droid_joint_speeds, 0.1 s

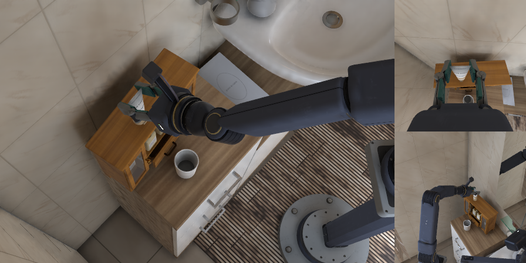R joints -3 27 -8 108 -96 24 -60, 658 -142 355, 65 -50 -58, -61 -79 0, 39. Camera 593 223 1123, -6 -36 -93, -100 6 4

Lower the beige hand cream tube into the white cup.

[-0.21, -0.44, 0.06, 0.75, -0.26, 0.33, 0.53, 0.64]
